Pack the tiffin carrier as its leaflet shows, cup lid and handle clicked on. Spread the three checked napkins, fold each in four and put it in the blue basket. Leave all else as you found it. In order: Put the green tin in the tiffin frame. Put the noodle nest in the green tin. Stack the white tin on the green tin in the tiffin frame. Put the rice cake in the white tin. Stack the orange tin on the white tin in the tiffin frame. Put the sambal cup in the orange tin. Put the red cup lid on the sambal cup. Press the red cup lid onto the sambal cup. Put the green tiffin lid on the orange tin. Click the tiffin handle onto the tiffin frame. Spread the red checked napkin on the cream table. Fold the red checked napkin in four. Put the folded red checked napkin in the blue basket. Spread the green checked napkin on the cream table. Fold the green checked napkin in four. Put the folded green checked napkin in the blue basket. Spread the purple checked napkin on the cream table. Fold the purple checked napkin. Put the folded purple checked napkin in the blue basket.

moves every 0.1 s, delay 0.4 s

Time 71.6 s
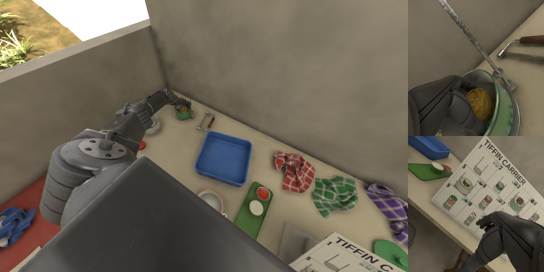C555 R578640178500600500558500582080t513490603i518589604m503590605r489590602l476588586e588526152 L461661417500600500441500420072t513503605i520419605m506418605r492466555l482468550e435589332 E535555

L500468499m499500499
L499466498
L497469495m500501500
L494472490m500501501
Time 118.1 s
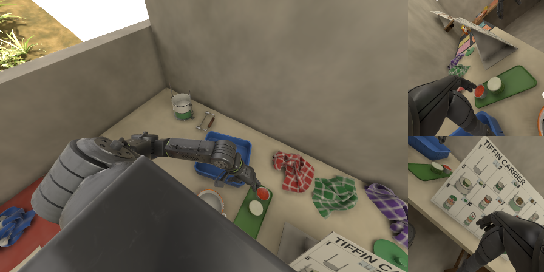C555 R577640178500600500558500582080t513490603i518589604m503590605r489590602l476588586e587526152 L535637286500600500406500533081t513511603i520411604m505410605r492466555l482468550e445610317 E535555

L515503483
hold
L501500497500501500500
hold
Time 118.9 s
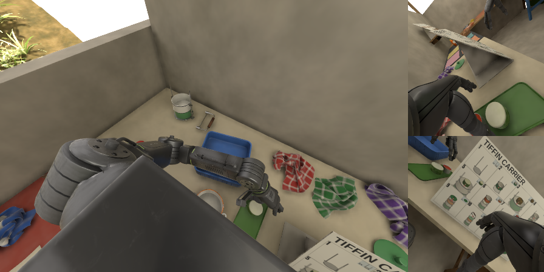C555 R577640178500600500558500582080t513490603i518589604m503590605r489590602l476588586e587526152 L548640272500600500412500548081t513511603i520411604m505410605r492466555l482468550e463612314 E535555

L499516500i500504501m500505500
L499521500500500499500
L499525500i500501500
L499527500
L499527500
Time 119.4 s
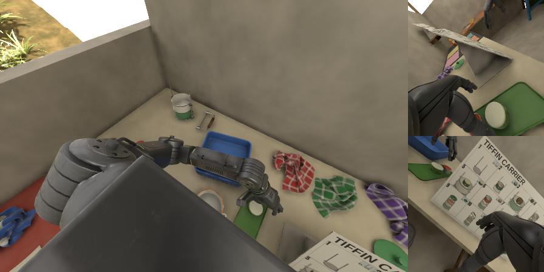C555 R577640178500600500558500582080t513490603i518589604m503590605r489590602l476588586e587526152 L548642272500600500412500548078t513506604i520415605m505415605r492466555l482468550e462612314 E535555

L499527500
L499526500
L499526499
L499522500
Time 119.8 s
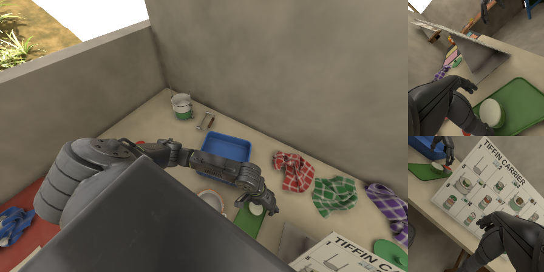C555 R577640178500600500558500582080t513490603i518589604m503590605r489590602l476588586e587526152 L548650272500600500412500548076t513505604i520417605m505416605r492466555l482468550e460614312 E535555

L499517500
L499510500
hold
hold
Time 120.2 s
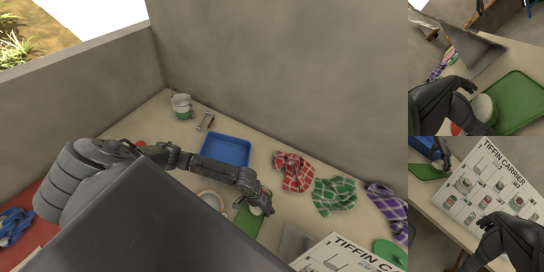C555 R577640178500600500558500582080t513490603i518589604m503590605r489590602l476588586e587526152 L548659272500600500412500548076t513505604i520417605m505416605r492466555l482468550e459616309 E535555

hold
hold
hold
hold
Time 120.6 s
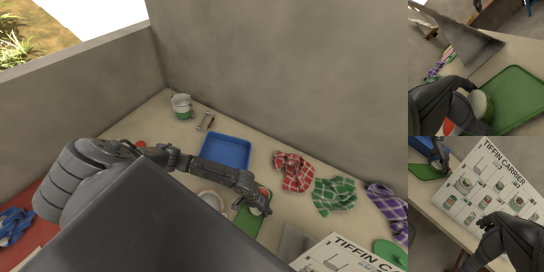C555 R577640178500600500558500582080t513490603i518589604m503590605r489590602l476588586e587526152 L549663272500600500412500548076t513505604i520417605m505416605r492466555l482468550e459616309 E535555

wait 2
Lt500493501i500505500m500505500
hold
Li500505500m500505500
Lt500496500i500504500m500505500
Lt500497500i500505500m500505500
Lt500497500m500505500
Lt500497500i500505500m500505500
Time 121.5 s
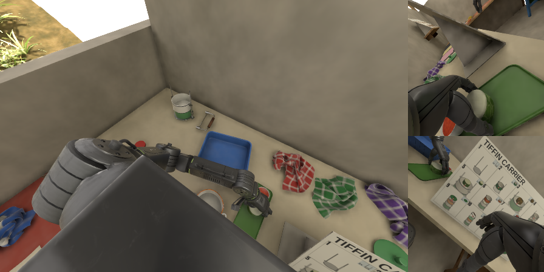C555 R577640178500600500558500582080t513490603i518589604m503590605r489590602l476588586e587526152 L549663272500600500412500548065t513499605i520422605m505421605r492466555l482468550e459616309 E535555

Lt500497500i500505500m500505500
Lt500497500i500505500m500505500
Lt500501500i500505500m500499500
Lt500497500i500501500m500501500
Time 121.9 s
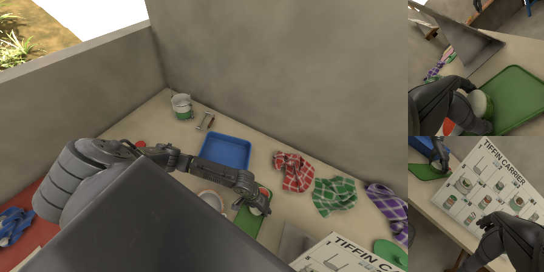C555 R577640178500600500558500582080t513490603i518589604m503590605r489590602l476588586e587526152 L549663272500600500412500548056t513495605i520427605m505426605r492466555l482468550e459616309 E535555

Lt500492500i500502500m500503500r500500498l500499498
Lt500490500m500505500l501500498
Lt500490500i499504500r500500497l501500498
Li499505500m500505499l501500498
Lr500500498
Lm500505499r500500498l500500498
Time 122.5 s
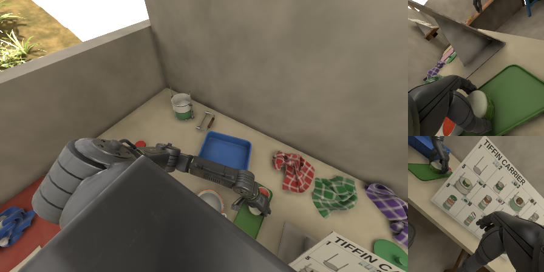C555 R577640178500600500558500582080t513490603i518589604m503590605r489590602l476588586e587526152 L549663272500600500412500548051t513493605i520430605m505429606r492466554l482467548e459616309 E535555

Lt501492499r500500498l500500498
hold
Lt501491499i500505499m500505499r500500498l500500498
hold
Lt500491499i500506499m500506499r500499498l500499499
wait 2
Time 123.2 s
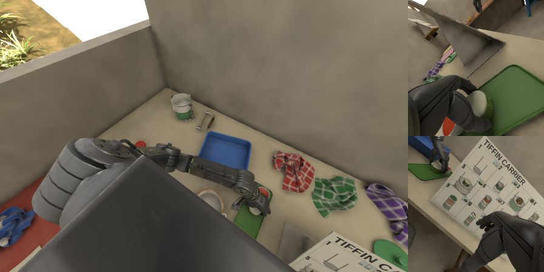C555 R577640178500600500558500582080t513490603i518589604m503590605r489590602l476588586e587526152 L549663272500600500412500548048t513491604i520432606m505431605r492467550l482467545e459616309 E535555

L498496500
L498493500
L499488500i500504500r500499499l500499499
L499484500
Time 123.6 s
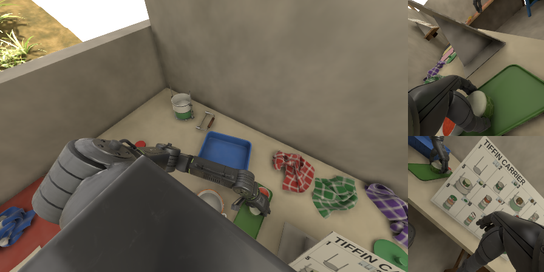C555 R577640178500600500558500582080t513490603i518589604m503590605r489590602l476588586e587526152 L548663272500600500412500548045t513491604i520433605m505432605r492466548l482466544e459616309 E535555

L498482500
L498481501
L498481501t500492500r499499499
L498480502
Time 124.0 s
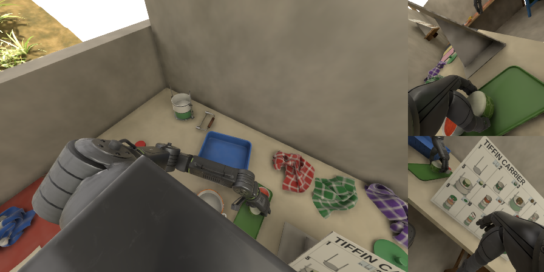C555 R577640178500600500558500582080t513490603i518589604m503590605r489590602l476588586e587526152 L548661272500600500412500548044t513490604i520434605m505433605r492465548l482465543e459616310 E535555

L497480501t500490499i500505499m500506499
L497482501
L497484501
L498488501
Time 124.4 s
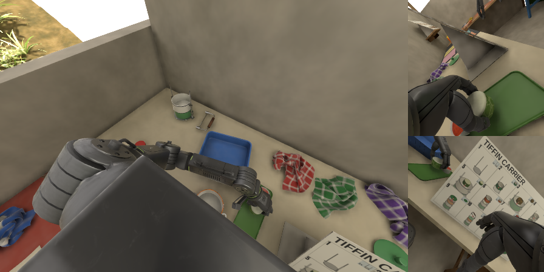C555 R577640178500600500558500582080t513490603i518589604m503590605r489590602l476588586e587526152 L548654272500600500412500548044t513490604i520434605m505433605r492464547l482465543e459615311 E535555

L498492501
L499496500
hold
hold
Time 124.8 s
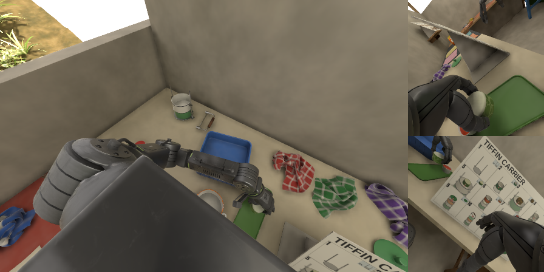C555 R577640178500600500558500582080t513490603i518589604m503590605r489590602l476588586e587526152 L547649272500600500412500548042t513489604i520435605m506434605r491464547l482465543e459613313 E535555

hold
Lt501492499i499504500
Lt501493500m499504500r500500501
Lt501494500i500503500l500500501
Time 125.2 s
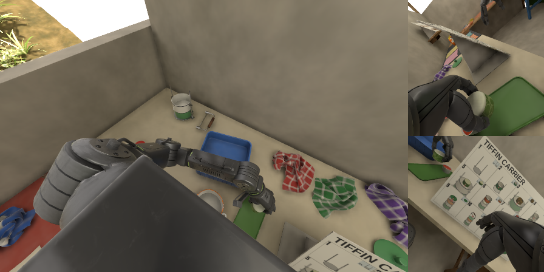C555 R577640178500600500558500582080t513490603i518589604m503590605r489590602l476588586e587526152 L547647272500600500412500548042t513489604i520435605m506434605r491464547l482465543e459613313 E535555

Lt500494500m499503500
Lt500494500r500500501l501501502
Lt500495499i500502500m500502499r500501502
hold
Ll500500501
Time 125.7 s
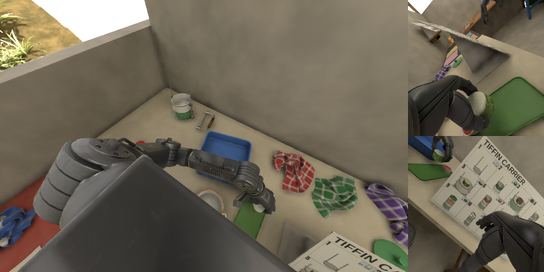C555 R577640178500600500558500582080t513490603i518589604m503590605r489590602l476588586e587526152 L547647272500600500412500548043t513490605i520435605m505434606r491464548l481465543e459613313 E535555

Lr500500501
hold
Lt499495500
hold
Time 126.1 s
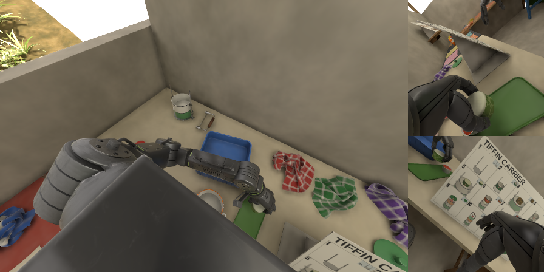C555 R577640178500600500558500582080t513490603i518589604m503590605r489590602l476588586e587526152 L547647272500600500412500548043t513490604i520435605m505434605r491465550l482466545e459613313 E535555

L496497503500499500500
L493494508500497500500
L487490515500494500500
L481486522500491500500
L477483527500489500500
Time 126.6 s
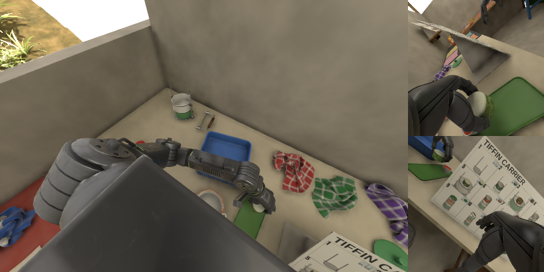C555 R577640178500600500558500582080t513490603i518589604m503590605r489590602l476588586e587526152 L547647273500600500412500548044t512491604i520435605m505433605r491465550l482466545e459613313 E535555

L475481530500488500500
L474481531500488500500
L474481531500488500500
L474481531500488500500t501494500
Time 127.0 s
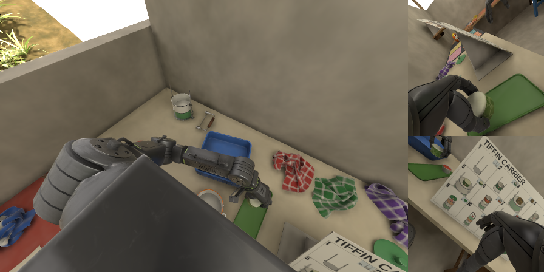C555 R577640178500600500558500582080t513490603i518589604m503590605r489590602l476588586e587526152 L542643279500600500408500540044t512491604i520435605m505433605r491465550l482466545e453612316 E535555

L475481531500488500500
L475481531500488500500
L475481531500488500500
L474481531500488500500
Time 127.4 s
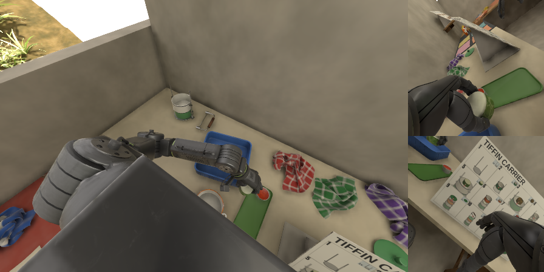C555 R577640178500600500558500582080t513490603i518589604m503590605r489590602l476588586e587526152 L534637289501600500404501526044t512491604i520435605m505433605r491465550l482466545e442607319 E535555

L473482531500488501500
L472486531500488501500
L470491531500489500500
L469496531500490500500
